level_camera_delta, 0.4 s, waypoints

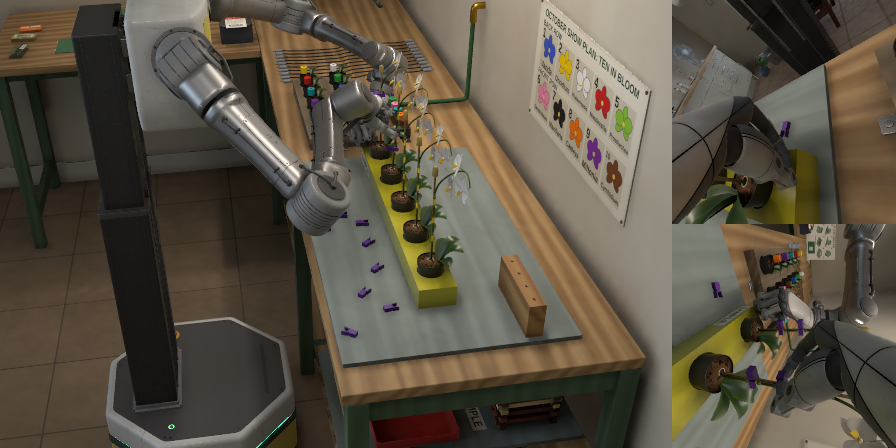R 126 967 1904, 68 71 18, -25 0 97, 0, tips 19 43 121, 18 66 124, 7 49 68, -11 47 60. L 66 1099 2086, 14 98 -15, 78 -1 63, 0, tips 19 -46 120, 20 -55 121, 7 -49 68, -11 -47 60. Base. Camera 1163, -1 54 84, 100 2 0

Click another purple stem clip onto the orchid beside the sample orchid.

R492502498500500500500t503525488i505475486m500499500r500499500 L500510501499499501500t503473487i506524484m500501501r500500500 B500500500
